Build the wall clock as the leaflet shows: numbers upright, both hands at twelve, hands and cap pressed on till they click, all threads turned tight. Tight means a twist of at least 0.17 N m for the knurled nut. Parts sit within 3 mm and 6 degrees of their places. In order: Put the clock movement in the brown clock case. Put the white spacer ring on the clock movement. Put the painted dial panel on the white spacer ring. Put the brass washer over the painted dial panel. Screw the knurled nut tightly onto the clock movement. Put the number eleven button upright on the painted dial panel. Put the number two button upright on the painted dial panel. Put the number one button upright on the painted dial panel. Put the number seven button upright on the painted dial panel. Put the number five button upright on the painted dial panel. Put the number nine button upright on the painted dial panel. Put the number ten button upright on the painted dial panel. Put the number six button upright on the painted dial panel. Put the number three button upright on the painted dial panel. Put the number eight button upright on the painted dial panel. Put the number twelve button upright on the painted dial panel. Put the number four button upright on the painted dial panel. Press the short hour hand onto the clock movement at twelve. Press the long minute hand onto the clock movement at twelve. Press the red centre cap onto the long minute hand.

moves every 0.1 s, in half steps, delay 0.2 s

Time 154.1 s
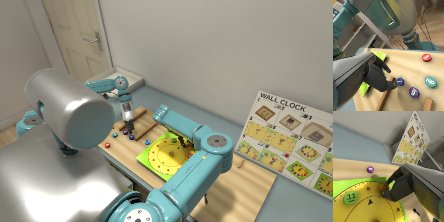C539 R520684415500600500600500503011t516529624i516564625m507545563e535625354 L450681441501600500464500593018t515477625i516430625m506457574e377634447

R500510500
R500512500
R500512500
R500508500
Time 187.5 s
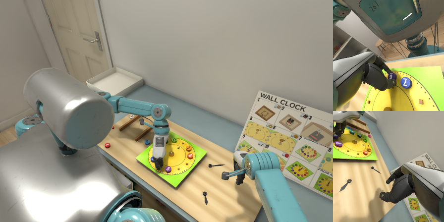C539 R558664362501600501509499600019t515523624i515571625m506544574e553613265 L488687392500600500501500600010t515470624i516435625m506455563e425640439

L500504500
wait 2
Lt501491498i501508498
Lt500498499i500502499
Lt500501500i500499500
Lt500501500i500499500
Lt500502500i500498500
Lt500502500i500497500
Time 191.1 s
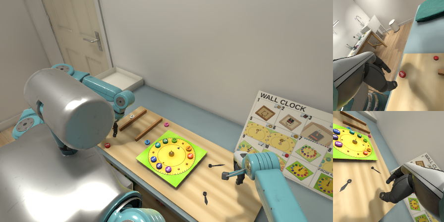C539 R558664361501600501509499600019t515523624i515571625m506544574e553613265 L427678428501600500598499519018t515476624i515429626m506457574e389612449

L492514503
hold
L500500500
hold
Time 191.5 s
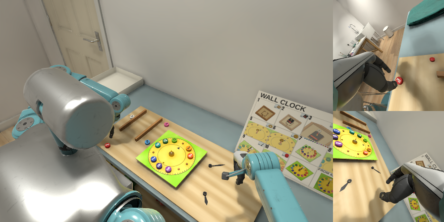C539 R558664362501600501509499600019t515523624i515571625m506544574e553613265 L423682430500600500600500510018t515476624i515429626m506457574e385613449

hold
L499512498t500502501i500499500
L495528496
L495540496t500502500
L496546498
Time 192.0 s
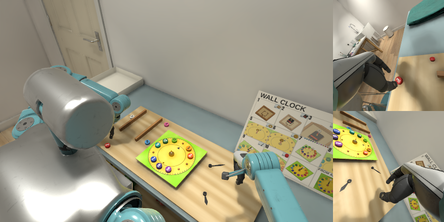C539 R558664361501600501509499600019t515523624i515571625m506544574e553613265 L423683430500600500600500510019t515477624i515429626m506457574e385614449

L499542498
L500532500
L500520500
L500510500
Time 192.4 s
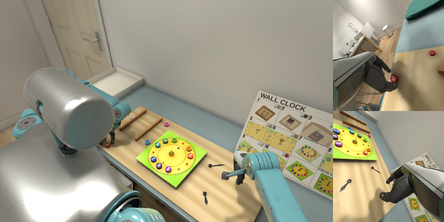C539 R558664362501600501509499600019t515523624i515571625m506544574e553613265 L422692429500600500600500510021t515478624i515428626m506457574e386618449

L500504500
L500502500
hold
hold
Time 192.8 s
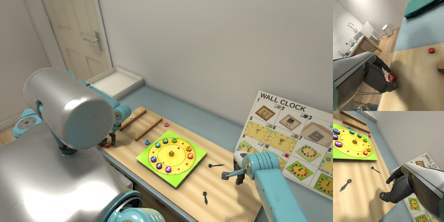C539 R558664362501600501509499600019t515523624i515571625m506544574e553613265 L422694429500600500600500510021t515479624i515428626m506457574e387620449

Lt500497500i500504500
Lt500492500i500506500
Lt500490500i500506500
Lt500496500i500506500
Li500503500
Lt501497499i501506498m500500499
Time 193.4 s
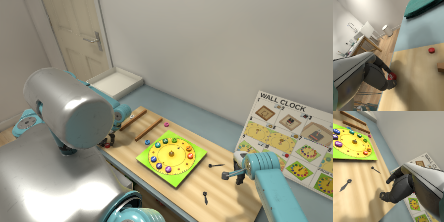C539 R558664362501600501509499600019t515523624i515571625m506544574e553613265 L422694429500600500600500510011t515471624i515433626m506457574e387620449

Lt501491498i501510497m500500497
Lt502487496i502513496
Li501511497m500500497
Lt501486497i502512497m500500497
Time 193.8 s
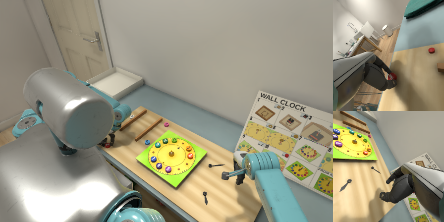C539 R558664362501600501509499600019t515523624i515571625m506544574e553613265 L422694429500600500600500510011t515472624i515436625m506457573e387620449

L500498500t501487497m500500497
L500488500m500500497
L502478499500496500500
L517472492500482500500i501513496m500500497
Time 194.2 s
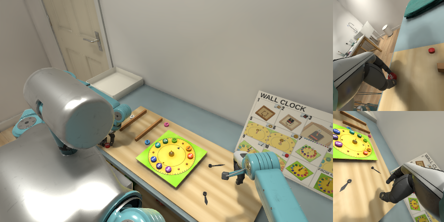C539 R558664362501600501509499600019t515523624i515571625m506544574e553613265 L422694429500600500600500510010t515471624i516435626m507457569e387620449

L537470486500462500500e524484502
L560474479500436500500m500500497e534488502
L578480473500416500500e538496501
L585484470500406500500e533502500
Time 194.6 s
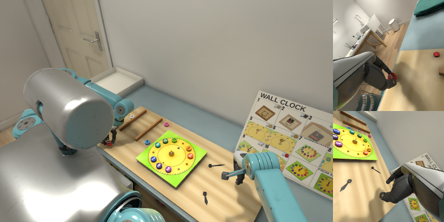C539 R558664361501600501509499600019t515523624i515571625m506544574e553613265 L427688427500600500596500530010t515471624i515436625m507457566e389617449

L587486468499404498500m500499498e524504499
L587488468499404498500e514504499
L586492467499404498500e507504499
L586494467499404498500e500502500
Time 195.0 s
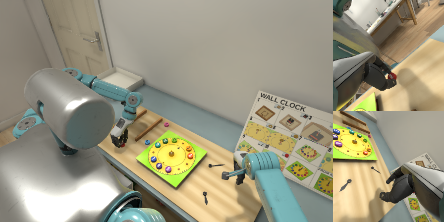C539 R558664362501600501509499600019t515523624i515571625m506544574e553613265 L446684421500600500555500583010t515471624i515436625m507456563e396617449

L587494468499404498500e500498500
L587494468500404497500e500492500
L585494470500404497500e506482498
L584496468499406498500e515470496
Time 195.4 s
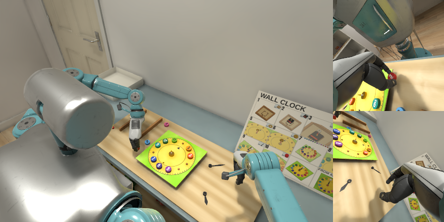C539 R558664362501600501509499600019t515523624i515571625m506544574e553613265 L464683414499600500488500599010t515471624i515436625m507456563e398617449

L580496469499410498500e531452491
L564496475500428497500e537440486
L547496482499450496500e537436482
L535500486500460497500e542434475
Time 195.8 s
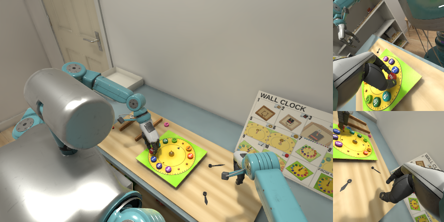C539 R558664362501600501509499600019t515523624i515571625m506544574e553613265 L481682408499600500430499571010t515471624i515436625m507456563e402610448

L533500487502462499500
L533500487502462499500e557426456
L531500488500464500500e551448461
L529500488498466501500e530498487
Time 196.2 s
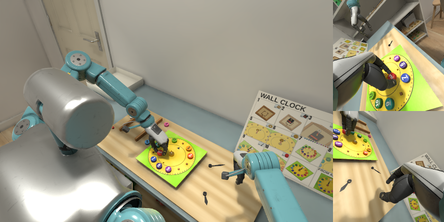C539 R558664362501600501509499600019t515523624i515571625m506544574e553613265 L489682405500600500411500546010t515471624i515436625m507456563e412596442

L530498487499466498500e510538513
L531500491499464498500e503558520
L532498493502464499500
L539498488502458499500t500488496m500499500
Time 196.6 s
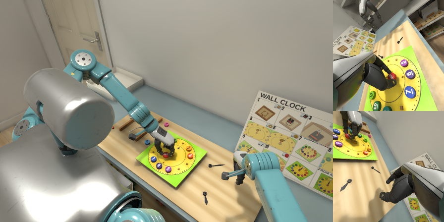C539 R558664361501600501509499600019t515523624i515571625m506544574e553613265 L495682402500600500403500523010t515471624i515436625m507456563e419593439

L558500478500436500500
L575504473499420498500e593534456
L570506473500424497500e594522442
L554506478502438499500
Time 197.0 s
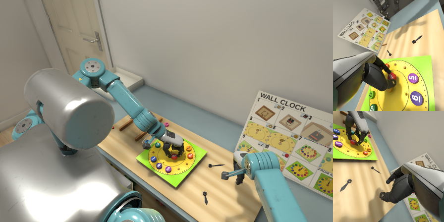C539 R557664362501600501509499600019t515523624i515571625m506544574e553613265 L506682399499600499401499484011t514471624i515436625m507455563e427602438

L535508486500458500500
L521510491500476500500
hold
L502500499502498499500
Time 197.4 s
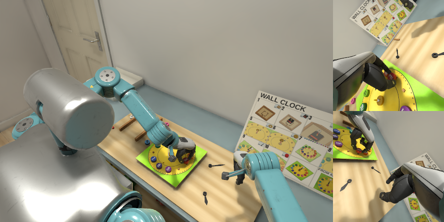C539 R558664361501600501509499600019t515523624i515571625m506544574e553613265 L516683395500600499415500447011t514471624i515436625m507455563e443607428

hold
L500500500
hold
hold
hold
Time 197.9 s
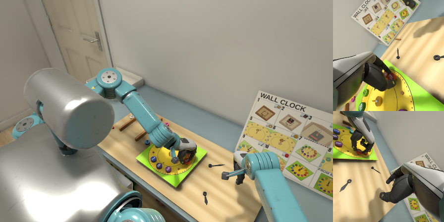C539 R558664362501600501509499600019t515523624i515571625m506544574e553613265 L517684394500600500417500445011t514471624i515436625m507455563e445607426

L500504500500496500500
L500506500500488500500e506516498
L500510500498490501500
L500512500
L500512500500498500500
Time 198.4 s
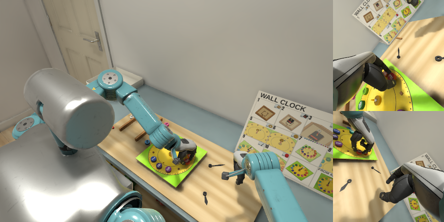C539 R558664361501600501509499600019t515523624i515571625m506544574e553613265 L517684394500600500420500441011t514471624i515436625m507455563e445609426

L500512500e501516502
L500512500e500518503
L498508501e498514504
hold
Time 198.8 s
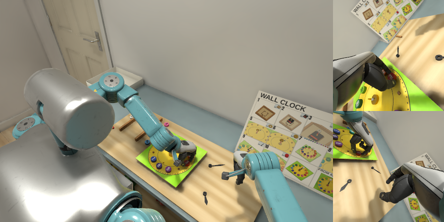C539 R558664361501600501509499600019t515523624i515571625m506544574e553613265 L517687394500600500420500440011t514471624i515436625m507455563e446612426

L500502500
hold
Rt500499500i500501500 Lt502489498i502511497
Lt501495499i501505499
Lt500500499i500499500
Rt500499500 Lt500501500
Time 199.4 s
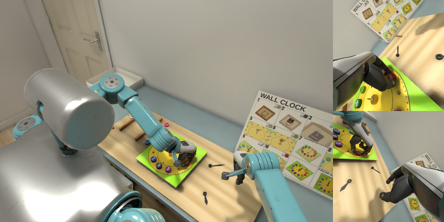C539 R558664361501600501509499600020t515523624i515571625m506544574e553613265 L517688395500600500420500440011t514471624i515436625m507455563e446614426

Lt500501500i500498500
Lt500502500i500498500
Lt500503500i500496500
Li500496500
Lt500501500i500495500
hold
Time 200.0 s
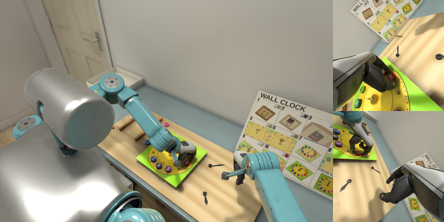C539 R558664361501600501509499600021t515522624i515572625m506544574e553613265 L517688395500600500420500440016t514475624i515433625m507455563e446614426

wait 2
Li499499501
hold
L500500500
L500498500
hold
R492500506 L500490500m500500501
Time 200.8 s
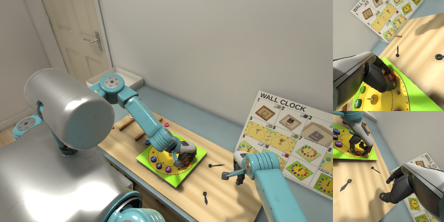C539 R558664361501600501509499600021t515522624i515572625m506544574e553613265 L517688394500600500420500440018t514476624i515430626m507455563e446614426

R483502513 L498480501t501500500m500501505
R468504527 L492472509500502500500t501501500i501500499m500502507
R452506539e512470541 L479466519500504500500m500502508
R434508556 L460462533500506500500m500500506
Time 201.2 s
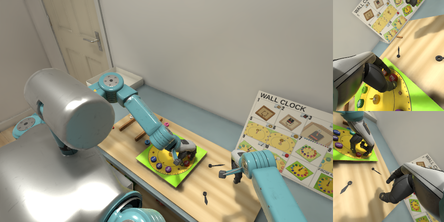C539 R555664363501600501509499600021t515522624i515572625m506544574e554613266 L517685395500600500420500440018t514476624i514429626m507456566e445612427

R417510569 L441464548500508500500m499500504e431466548
R406512578 L423466564501512502500e409466555
R406512581 L411468574501514502500e384468559
R404514579500498503500 L403470580498514501500t500500501m500500501e366478556
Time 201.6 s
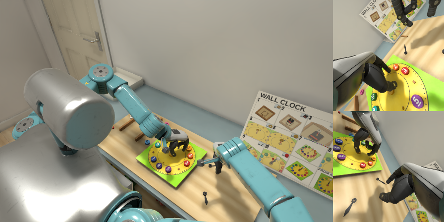C539 R540666376501600500509500600021t515522624i515572625m506544574e557606280 L507677403501600500417500444019t515477624i515429625m506457573e436606434

R404514579 L400474583498514501500e355486544
R406514578 L400478583498514501500e346492530
R406512578 L400478583500516500500e346496513
R405516576 L398482581501516502500e349506498
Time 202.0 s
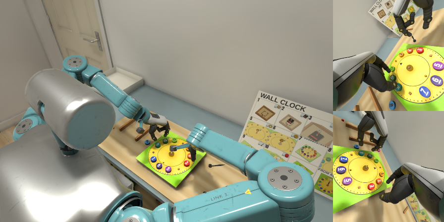C539 R520669393500600500508501600021t515522624i515572625m506544574e557600307 L486671420501600500412500453019t515477625i516429625m506457574e408602445

R407516579 L401484584500514503500e352518485
R407516579 L401486584498514501500e364522471
R406518578 L400486583500516500500e372534462
R406520578 L412486573501514502500e398534463
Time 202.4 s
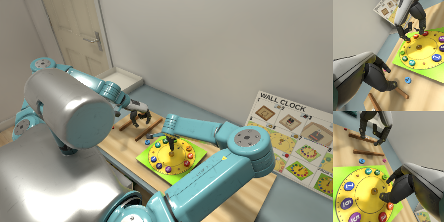C539 R500673410500600499509501600021t515522624i515572625m506544574e548600333 L465667438500600500407500463019t515477625i516429625m506457574e375603445

R407522577 L427492559501512502500e430532468
R420522567500498500500 L447494543501508502500e456520476
R436522555e441534551 L463496531501506502500
R457520539e463544534 L481498517
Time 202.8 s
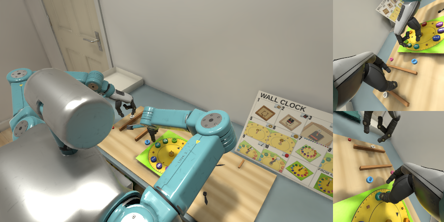C539 R479677426500600499508501600021t515522624i515572625m506544574e532604354 L447665452501600500404501472019t515477625i516429625m506457574e353610438

R476518521e481536517
R490512510e493524508
Re498508501
hold
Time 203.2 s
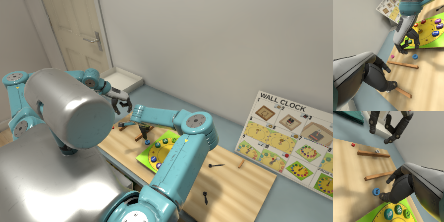C539 R471681433500600499508501600021t515522624i515572625m506544574e523612362 L443664455500600500403500474019t515477625i516429625m506457574e349612435

hold
hold
R501514502e504520499
R501530502502500499500e507544499
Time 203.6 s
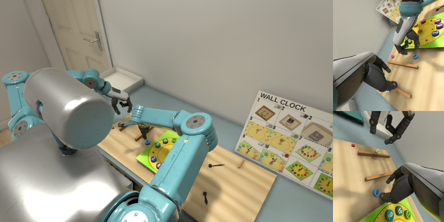C539 R471681433500600499508501600021t515522624i515572625m506544574e523613363 L443664455500600500403500474019t515477625i516429625m506457574e349611435

R503542500e509558498
R503546500e505560496
R500542500e502550496
R500532500e499538496
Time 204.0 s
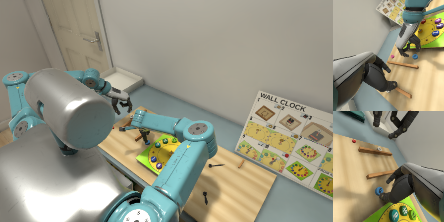C539 R471688434500600500508500600021t515522624i515572625m506544574e524620363 L444664455500600500403500474019t515477625i516429625m506457574e349612436

R500522500e501530494
R500514500e502522496
hold
hold
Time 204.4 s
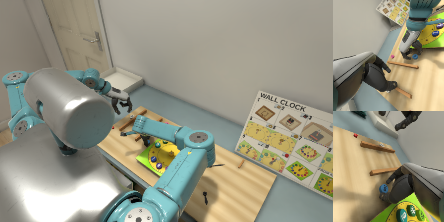C539 R471694434500600500508500600021t515522624i515572625m506544574e524629362 L444664455500600500403500474019t515477625i516429625m506457574e349611435

hold
hold
hold
Rt500505500i499495500 L501502507500492500500t500502500i499499501
Ri500490500 L501506517500482500500
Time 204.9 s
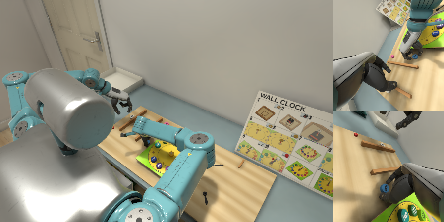C539 R471695434500600500508500600021t515522624i515571625m506544574e524631362 L444664455500600500403500474019t515477625i516429625m506457574e349612436

Rt500505500i500495500 L503512530500472500500
Rt500504500i500494500 L506518541500460500500
Rt500501500i500498500 L507526555500444500500
Rt501505499i501492498m500500499 L507532565500432500500
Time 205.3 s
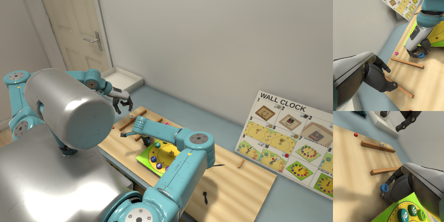C539 R471694434500600500508500600013t515526624i515565626m506544574e524631362 L444666460500600500409500459021t515478625i515427626m506457574e350612436

Rt501510497i502488496m500500497 L508536572500428500500e550488525
R501498502t501513497i502487496 L508540572502428499500e561488526
R500488500t501514496i502487496m500500497 L508540562502438499500i500501499
R502476499501496502500m500500497e508504494 L505538546503452500500
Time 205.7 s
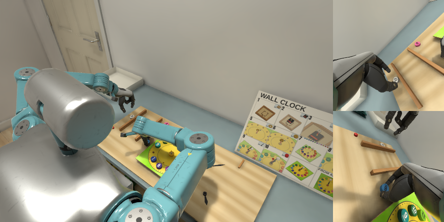C539 R471694434500600500508500600011t515527624i516563625m506544572e524631362 L445673474500600499439499421021t515479625i515427626m506457574e358610440

R502468493501482502500m500500497e522506486 L502532529501470502500
R506466485500462500500t501513497m500500497e534494479 L503524513500484500500
R510470477499436498500e545480470 L501512504
R511474471500416500500m500500497e546474467
